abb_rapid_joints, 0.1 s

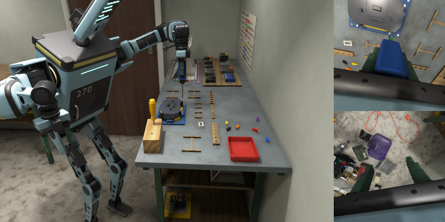R joints 126 84 -92 131 -83 96 -123, 352 -376 144, 1 0 -100, 17 99 0, 70. L joints 149 63 -108 109 -72 97 -108, 449 343 234, 1 0 -100, -46 89 0, 42. Torso joints 422. Base. Camera 1135 -778 650, -52 73 -44, 83 56 -4
T_ROB_R: MoveAbsJ [125.6,84.2,-91.6,131.0,-83.4,95.7,-123.1], vmax, fine, tool0;
T_ROB_R: g_MoveTo 70.0;
T_ROB_L: MoveAbsJ [148.7,63.1,-107.9,108.8,-72.3,96.7,-107.8], vmax, fine, tool0;
T_ROB_L: g_MoveTo 41.8;
Set_torso [422.4];
Set_base [0.0,0.0,0.0];

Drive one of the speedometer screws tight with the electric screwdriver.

T_ROB_L: MoveAbsJ [148.2,63.3,-107.9,110.0,-72.6,96.1,-107.0], vmax, fine, tool0;
T_ROB_L: g_MoveTo 31.9;
Set_base [0.1,0.3,0.0];
